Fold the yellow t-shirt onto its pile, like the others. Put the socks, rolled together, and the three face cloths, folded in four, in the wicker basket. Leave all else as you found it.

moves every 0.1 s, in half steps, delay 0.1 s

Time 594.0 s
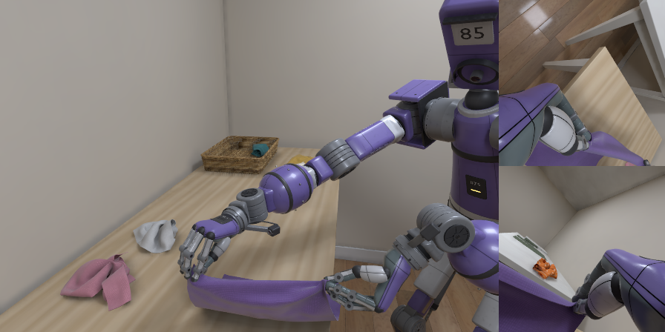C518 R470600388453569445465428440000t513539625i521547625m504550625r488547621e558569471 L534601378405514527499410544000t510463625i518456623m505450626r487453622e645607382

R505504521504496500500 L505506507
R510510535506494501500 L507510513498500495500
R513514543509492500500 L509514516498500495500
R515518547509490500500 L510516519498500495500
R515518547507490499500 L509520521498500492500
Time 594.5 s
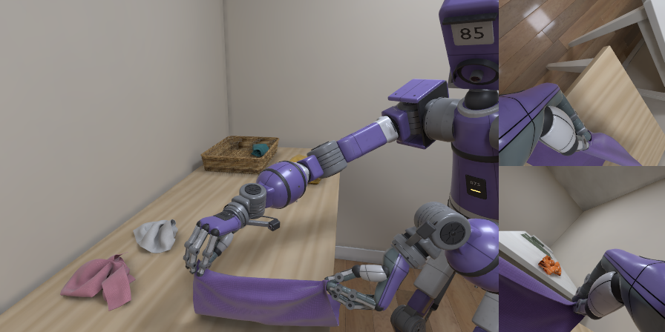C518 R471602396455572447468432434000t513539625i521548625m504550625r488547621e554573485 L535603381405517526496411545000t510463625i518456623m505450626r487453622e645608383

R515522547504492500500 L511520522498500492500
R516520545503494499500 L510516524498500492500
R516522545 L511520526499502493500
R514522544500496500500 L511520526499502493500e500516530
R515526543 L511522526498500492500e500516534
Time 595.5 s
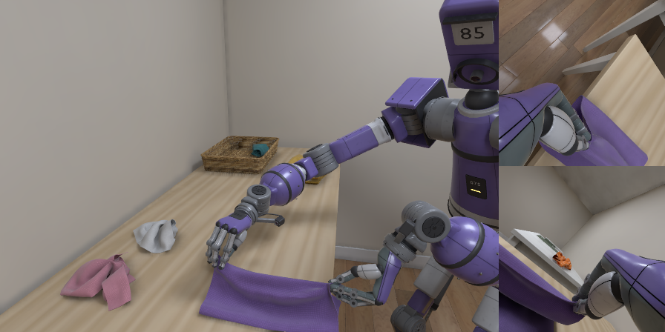C518 R480614418459574446474434430000t513539625i521548625m504550625r488547621e555581512 L541615395409531526484414548000t510463625i518456623m505450626r487453622e646613392

R517534536497498501500 L512528527498500492500e504502497
R514532533495498502500 L512526525498500492500e503504504
R511530529 L508522523498500492500
R509522521496500503500 L507516517498500495500
R503512511
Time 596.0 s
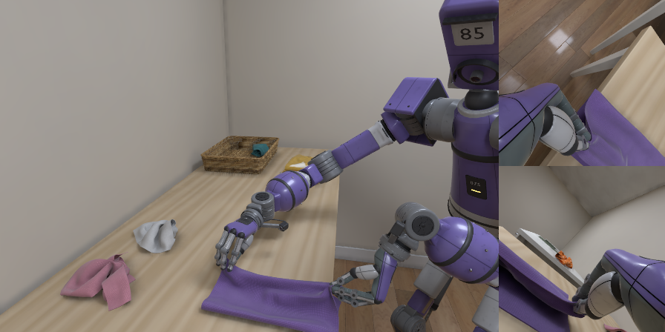C518 R483622427459572444475432431000t513539625i521548625m504550625r488547621e561589518 L543622401411538525478416550000t510463625i518456623m505450626r487453622e647614393

hold
L500500500
hold
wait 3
R503504504 L500502500499500497500
R503510506 L502506501
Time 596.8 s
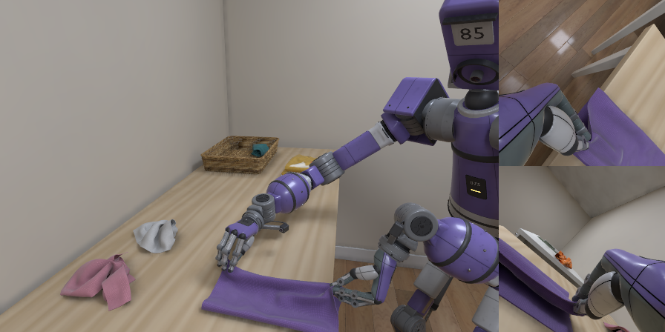C518 R483623428459571443475431432000t513539625i521548625m504550625r488547621e562591519 L544623402411539525478416550000t510463625i518456623m505450626r487453622e647614394

R507516508497500501500 L503508504499500497500
R510516508 L507512504498500495500
R512514507 L512510502
R514510503 L515508501
R516506500 L515504497
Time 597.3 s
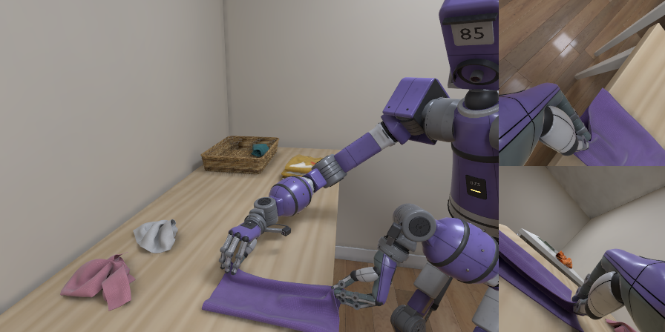C518 R485626430458570442475430433000t513539625i521548625m504550625r488547621e565594520 L545625402413542525475418551000t510463625i518456623m505450626r487453622e647615394

R514502496 L514502496
hold
hold
hold
hold
hold
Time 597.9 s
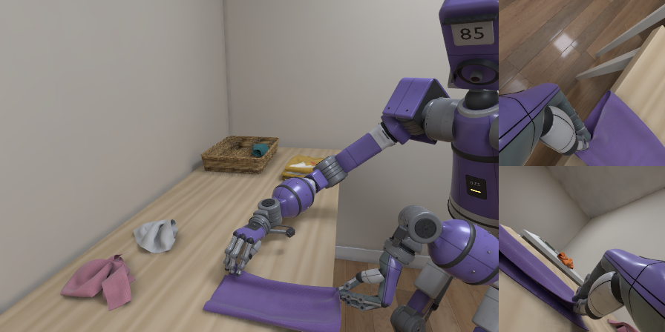C518 R488627429458570442475430433000t513539625i521548625m504550625r488547621e566595521 L548625402413542525475418551000t510463625i518456623m505450626r487453622e650615394

hold
R494502503 L494500503
R487500507 L487500507
R488500505
hold
L500500500
hold
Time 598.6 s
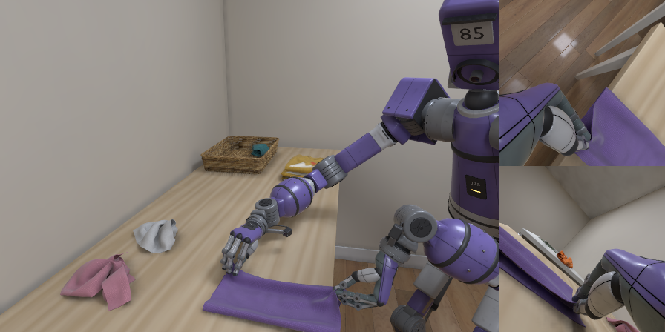C518 R486627430459570442475430433000t513539625i521548625m504550625r488547621e565595520 L546625403413542525475418551000t510463625i518456623m505450626r487453622e648615395

Rt504524490
Rt504517493i500494497m500497498r500504501 Lt507482494i502503499m499504497r500496500
Rt503503497i500506500m500506499r500508500 Lt506495498i502491502m499495499r500489501
Rt502493500i500515502m500512500r499518502 Lt505504500i502484503m500488500r499484502
Rt502490500i499518501m500512500r500514501 Lt505507500i501482502m500489499r500489500
Rt501489501i500512500r500508500 Lt504508500i501485499r501495499
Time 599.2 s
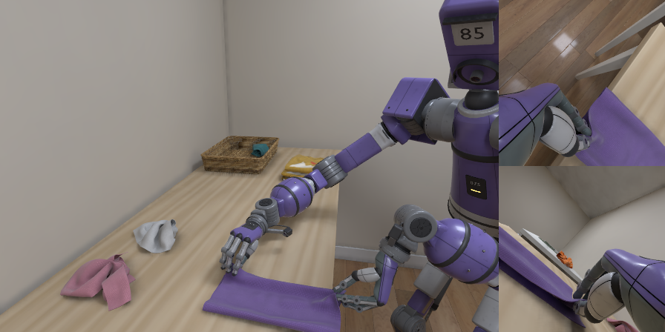C518 R486627430458570442475430433006t515537624i521557626m504559625r487559623e565595520 L546625403413542525475418551004t514463624i520446626m504442626r487440623e648615395

Rt500496500i500503499m500503500 Lt501504500i501494499
Lt500501500i500499500
Li500502500
Ri500499500 Lm500501500
Li500501500
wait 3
R502500505 L506500497
R502500513 L515500494
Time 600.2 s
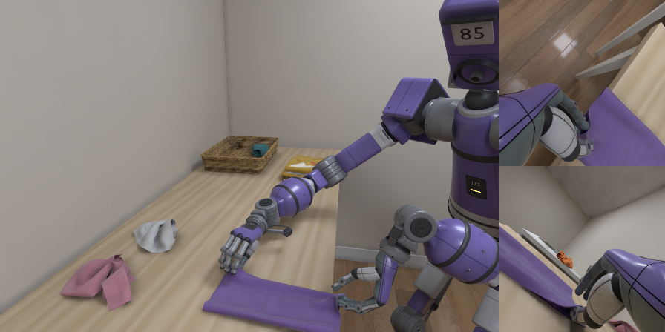C518 R486627430458570442475430433018t515530624i521563625m504564625r487563622e565595520 L546625403413542525475418551015t515469624i521438625m504438625r488438622e648615395

R504498523 L523500492
R507496529 L530500491
R508494532 L532498492e527512513
R510492533 L532496492e525512516
R513490530 L528496495498502499500e523508512
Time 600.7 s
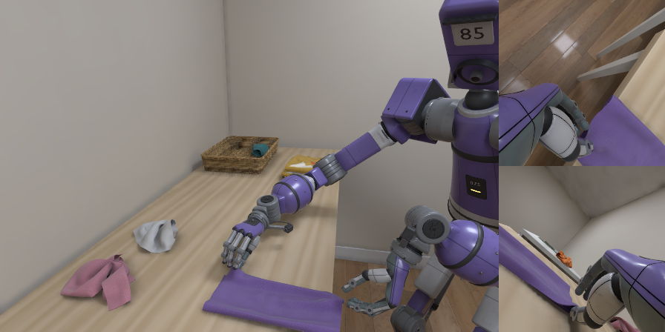C518 R487627436458570442475430433018t515530624i521563625m504564625r487563622e567594526 L552625401413542525475418551015t515469624i521438625m504438625r488438622e653617395

R515486527 L525492496496502500500e519506508
R514482524500502500500 L523488499492502498500e513506509
R514482521501504498500 L520486502489504499500e507504508
R511484517503504499500 L512486502491504500500e503502504
R508488514503504499500 L509490500494504499500
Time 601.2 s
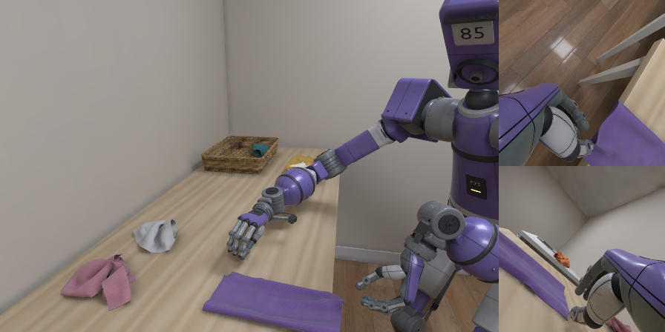C518 R491623443458571443474431433018t515530624i521563625m504564625r487563622e569591536 L559623400414544524475421556015t515469624i521438625m504438625r488438622e658618397

R503492506 L504496500496502498500
hold
hold
hold
R506498497t500494500i500506500m500506500r500507500 L500498500493504501500t500506500i500494500m500493500r500493500
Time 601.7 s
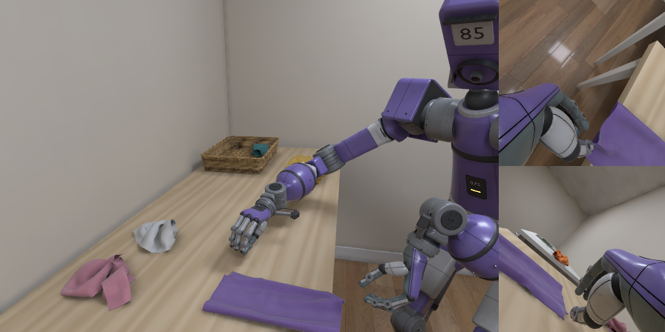C518 R492621445457571445473431432018t515530624i521563625m504564625r487563622e569589539 L560622400414545524476423559015t515469624i521438625m504438625r488438622e658618397

R515494494498500499500t500488500i500512500m500512500r500510500 L502498501486510501500t500511500i500488500m500488500r500490500
R523490495498502499500r500511500 L503496499478516499500t500512500i500488500m500488500r500489500
R529488493499504497500m500506500 L504496500471518498500i500492500r500492500
R532488492 L504496500469520499500
R533488490499502497500 L504496502469522499500
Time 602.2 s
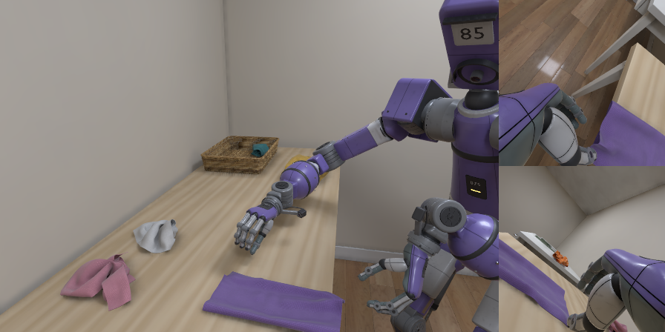C518 R497619443457572445471431434041t515519624i521575625m504575625r487575622e569587542 L561621400417550525483435574040t515481624i521425625m504425625r488425622e659617394

R533488490 L504496502469522499500
R534488489498502499500 L504496502470522500500e507486470
R535490490499504497500 L504496500469522499500
R537492491 L506494501469522499500
R534490491499502497500 L505494503470522500500
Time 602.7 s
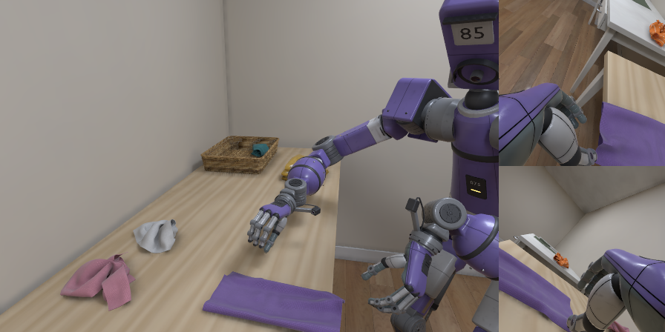C518 R506616441457572446468431435042t515518624i521575625m504575625r487576622e569583546 L562620401423559526499459591041t515482624i521425625m504425625r488424622e661614386

R537490491499502497500 L504494502469522499500
R535490490498504499500e496486507 L504496500469520499500e506484472
R536492488e497488505 L505496503468520501500
R539494487499502497500e498494504 L505496503468522501500
R538496489499502497500 L505496503470522502500
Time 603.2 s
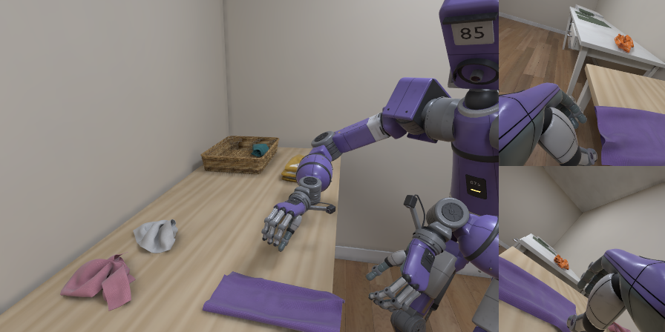C518 R516614438456572446465431436042t515518624i521575625m504575625r487576622e569580548 L563619401428566522517487598041t515482624i521425625m504425625r488424622e662611380

R538496489499504497500 L506496501471522503500
R540498490 L506494501470522502500
R540500490499502497500 L506494501470522502500
R538500489499502497500 L505496503469522503500
R538500489499504497500 L505498503469522503500
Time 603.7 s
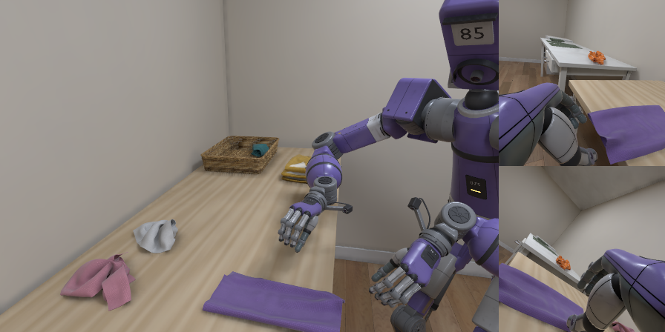C518 R526613435457573447462432438042t515518624i521575625m504575625r487576622e569581549 L565618401431571517537514592041t515482624i521425625m504425625r488424622e666607374

R538500489499504497500 L505496503470522502500e509478475
R536502488 L505496503470520500500
R536502488499502497500 L504496500468520501500
R537502491499504497500 L505496503468522501500
R535500490 L505496503469522499500
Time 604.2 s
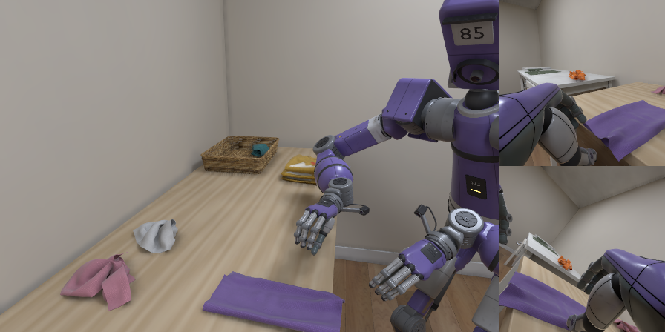C518 R536613432457573447458432440042t515518624i521575625m504575625r487576622e570584547 L566617402433574509553539576041t515482624i521425625m504425625r488424622e668602368

R536500488498502499500e501512489 L505496503469522499500
R535502490499504497500 L504496502470520500500
R535502490 L505496503469520499500
R534504491499502497500 L505496503469520499500e504476480
R534504491499502497500 L505496503469522499500
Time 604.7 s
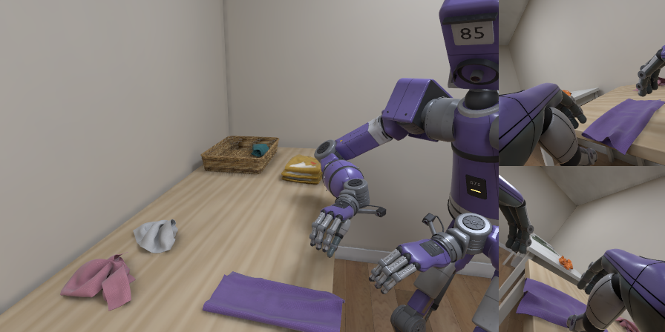C518 R545613430457574448455432441042t515518624i521575625m504575625r487576622e571588545 L568616402435576500565557550041t515482624i521425625m504425625r488424622e671598364

R533504490 L505498503469522499500
R535506490499502497500 L505498503469522499500
R533506490499504497500 L506498501469520499500
R527504492 L504496500475516500500
R519504494 L504498502482512499500
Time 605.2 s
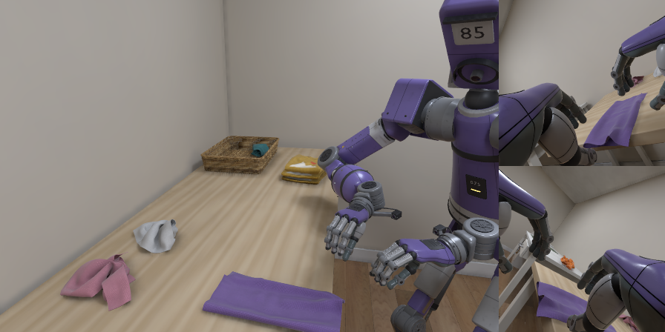C518 R554615427457574449452433443042t515518624i521575625m504575625r487576622e574593541 L569615403434575490573566519041t515482624i521425625m504425625r488424622e672592359

R511502497
L500500500497502501500
hold
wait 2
B500501498
B500504496
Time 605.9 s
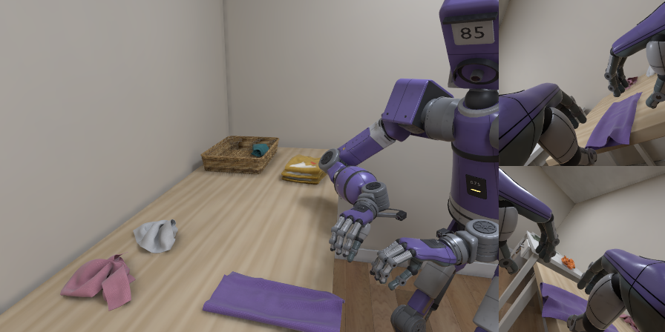C518 R556615427457574449452433443042t515518624i521575625m504575625r487576622e575595540 L569615403434574489573567513041t515482624i521425625m504425625r488424622e673590358

B501508493
B501511489
B501514486
B502516483
B503519480
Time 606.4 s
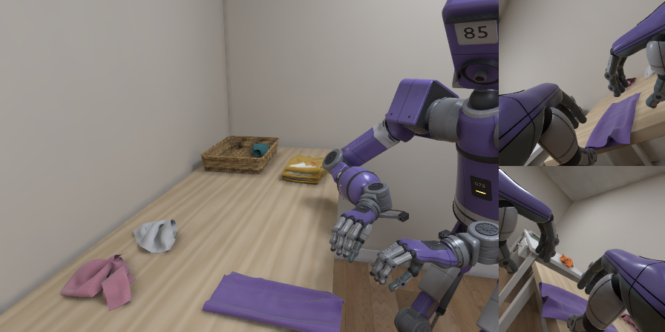C518 R556615426455574450451433444042t515518624i521575625m504575625r487576622e579595539 L569615401434574491573567511041t515482624i521425625m504425625r488424622e671590354

B503522477
B503525474
B503527472
B503530470
B504532468
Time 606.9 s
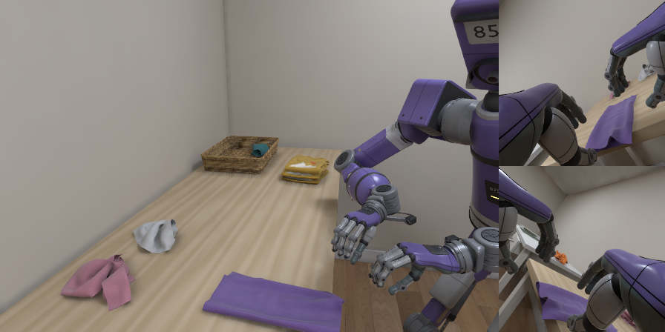C518 R557615425451574454446433449042t515518624i521575625m504575625r487576622e589595535 L568615399433574496574567504041t515482624i521425625m504425625r488424622e665590342

B505534466
B505535463
B505537462
B505538460
B505539460
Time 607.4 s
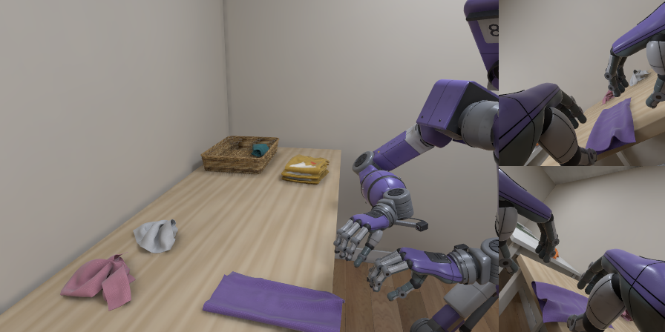C518 R558615422446574461440433456042t515518624i521575625m504575625r487576622e604595527 L565615395433574505574567495041t515482624i521425625m504425625r488424622e655590326

B505541458
B505541459
B506541457
B506541457
B506540459
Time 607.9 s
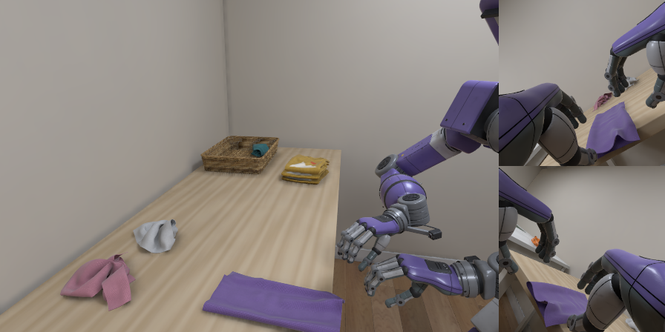C518 R559615418440574469434433466042t515518624i521575625m504575625r487576622e620595515 L562615391435574515572567484041t515482624i521425625m504425625r488424622e640590309

B505540459
B505540459
B505540459
B505538461
B505536463
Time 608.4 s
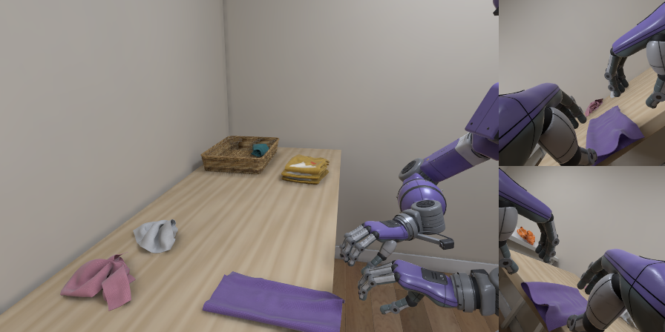C518 R559615414437574479430433476042t515518624i521575625m504575625r487576622e634595502 L558615387438574525569567473041t515482624i521425625m504425625r488424622e623590295

B505535464
B504533466
B504531469
B504529471
B503527473
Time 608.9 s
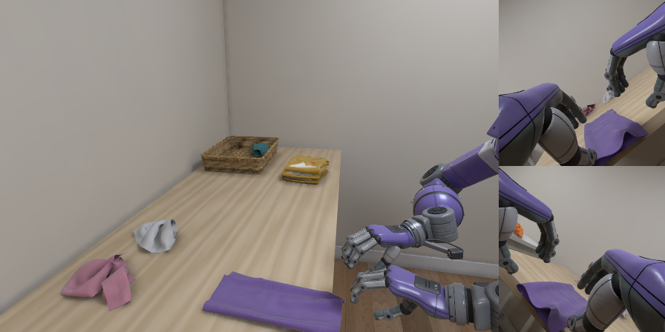C518 R558615411434574487427433485042t515518624i521575625m504575625r487576622e644595488 L554615384441574533565567465041t515482624i521425625m504425625r488424622e607590284

B503524475
B502521478
B502518481
B502515484
B502513487
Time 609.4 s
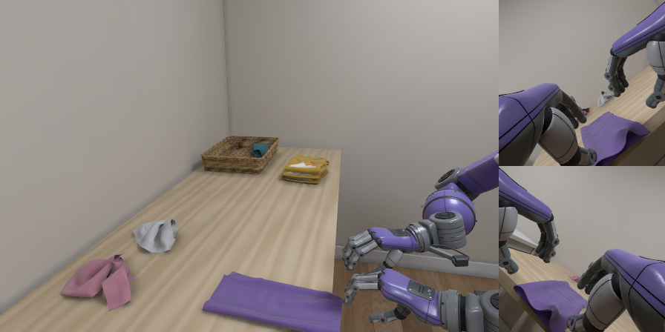C518 R558615409433574493426433492042t515518624i521575625m504575625r487576622e650595478 L551615382444574538562567459041t515482624i521425625m504425625r488424622e595590278

B501510490
B500507493
hold
hold
hold
